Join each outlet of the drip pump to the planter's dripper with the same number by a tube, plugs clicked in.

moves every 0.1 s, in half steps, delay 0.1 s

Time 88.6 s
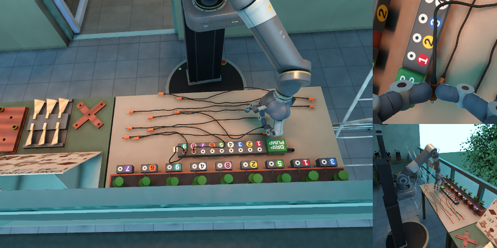C565 R559721346484596479469516594003t500484658i530597675m500511660r470600675e510590404

R428468494485488531500
R428470492485488531500
R426474494484490533500
R426474494484490533500
R426476494483490531500e510488516
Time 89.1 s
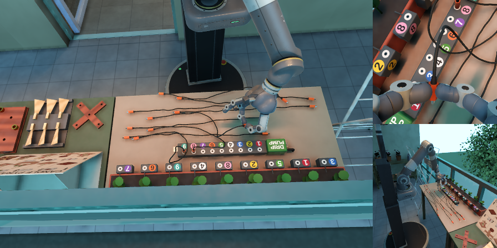C565 R538713344461584462454518587003t500484658i530595676m500511660r470600675e514582413

R424478495483490531500e506492509
R422480495485488531500
R424484495486488533500
R423494491484490533500
R426506484483490531500
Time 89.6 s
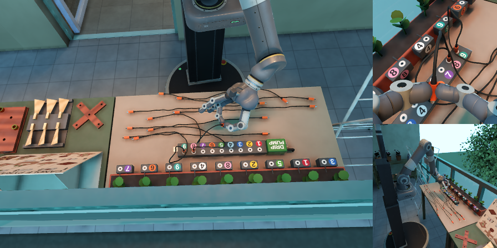C565 R516707342444563445440514578003t500484658i530595676m500511660r470600675e516579416

R435524480483490531500e510548452
R444542475483490531500
R459558471483488531500
R475568469483488531500
R487568472485490529500
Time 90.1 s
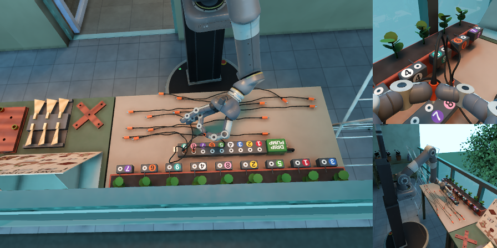C565 R500716335437535431428506569003t500484658i530595676m500511660r470600675e521594402

R492564477486490524500e544608447
R495552483490494517500e527584462
R496538486494496510500
R496526491
R498518494501500502500
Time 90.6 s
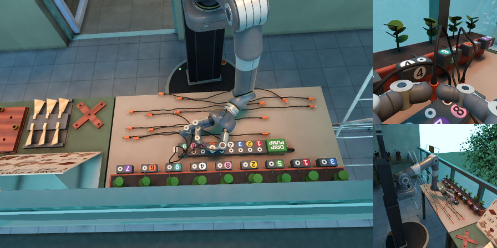C565 R498730329437518425423500564003t500484658i530595676m500511660r470600675e531619389

R499510496
hold
hold
hold
hold
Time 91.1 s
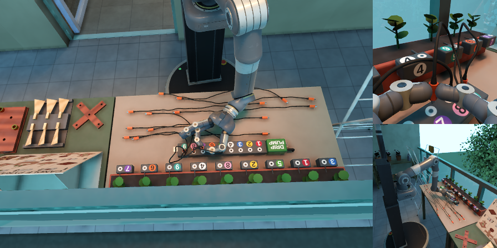C565 R498731328436518425424499564003t500484658i530595676m500511660r470600675e531621388

R500506500496500501500
R500514500493500504500
R501520498493500506500
R501520498493500506500
R500516500
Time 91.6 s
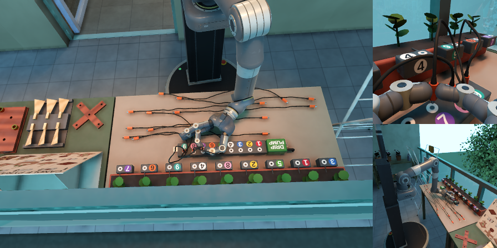C565 R498735328436512424424500565003t500484658i530595676m500511660r470600675e534627387

R500512500
R498508499
R498508501
R500508500
R500508500
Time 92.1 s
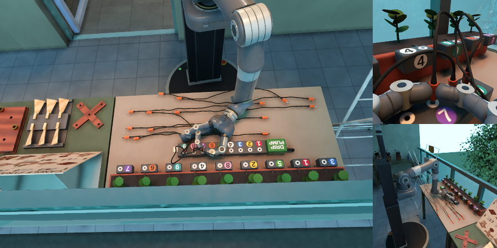C565 R498737328436511424424500564003t500484658i530595676m500511660r470600675e536631387

R501510502
R500510500
R500508500
hold
hold
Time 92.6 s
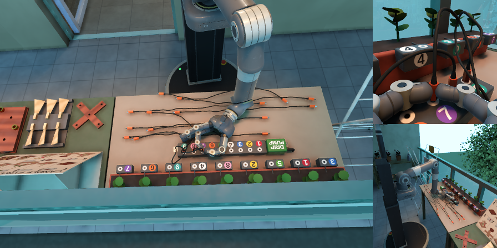C565 R498738328436511424424500564003t500484658i530595676m500511660r470600675e536632387

R501506504
R503506505
R505510503
R505514503
R503516503e497514497
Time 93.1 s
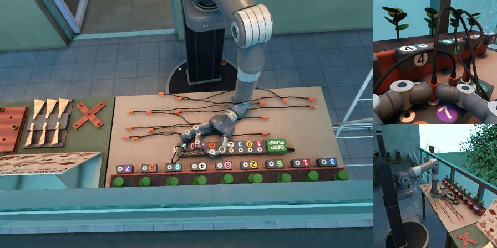C565 R498738328436510424424500565003t500485658i530595676m500511661r470600675e536632387

R499514502
R500516506
R502518508
R502518506
R501520504
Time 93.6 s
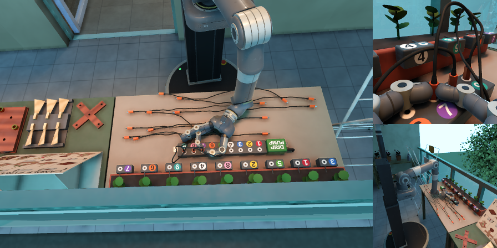C565 R498739328436510424423500564003t500485658i530595676m500511661r470599675e536634386

hold
hold
hold
R501508502t500517490i500501499m500473481r500501499
R501502502t500510494i500511494m500483489r500509494
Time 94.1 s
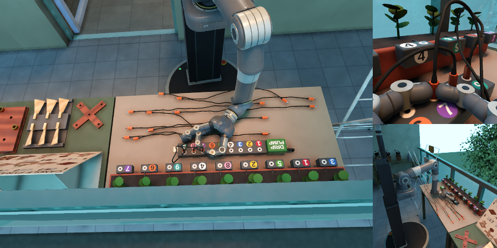C565 R499739328436510424423500564003t500485658i530595676m500511661r470599675e536634386

R500500500t500500498i500523486m500499496r500516490
Rt500495500i500522487m500507499r500516490
R498494501501500498500i500516489m500507499r500518487
R498490499505500495500t500495501i500511491m500507501r500518485
R495488497507500494500i500507494m500503501
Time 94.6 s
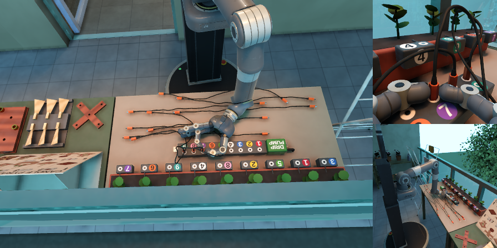C565 R498738328436512424423500564012t500481658i530619662m500517660r470619662e535632386

R497486495507500494500t500499500r500504496
R497488497507500494500m500499500r500498502
R495488497507500494500
hold
hold
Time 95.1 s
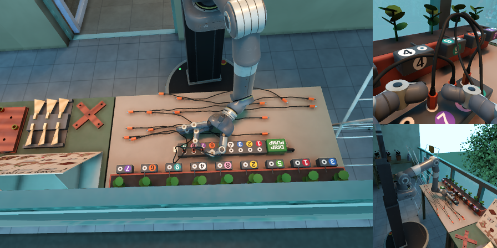C565 R497736327437520425423500564015t500479658i530625657m500518660r470626656e530624388

hold
hold
hold
Rt500504500m500496500
R499500498t500505500m500495500
Rm500495500
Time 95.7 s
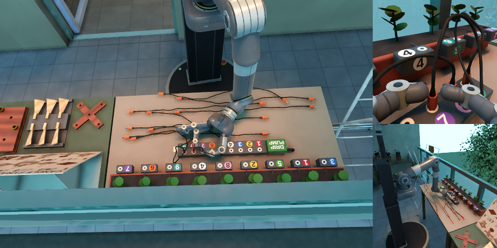C565 R497735327437521425423500564012t500481658i530625657m500516660r470625657e530623388

R498500501t500504500m500495500
Rt500498500m500495500
Rm500495500
R500506500t500503498i500498501m500494497r500499501e493506496
R501512502t500511494i500493506m500485490r500496504
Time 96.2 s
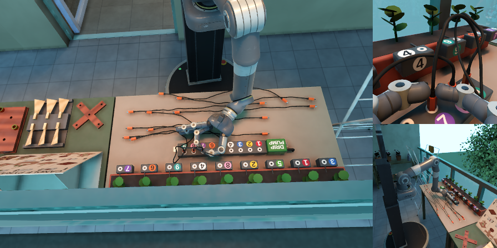C565 R497735327437521425423500564004t500482658i530625657m500510661r470625657e530623388

R501516504t500518490i500493506m500477483r500492507
R501520504t500518490i500492506m500475482r500491507
R501526504i500492506r500492507
R502532506i500492506r500492506
Ri500492505r500492505
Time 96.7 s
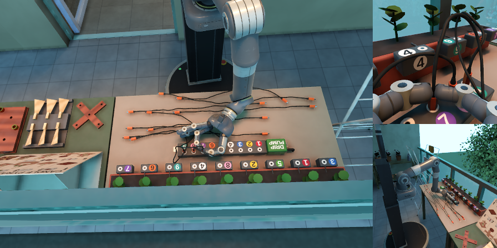C565 R497736327437520425423501564001t500485656i530614665m500509659r470615665e529625387

R500532506i500492505r500492505
Ri500492505r500493504
Ri500492505r500492504
R500530506i500492504r500493504
R500524506i500493504r500493504
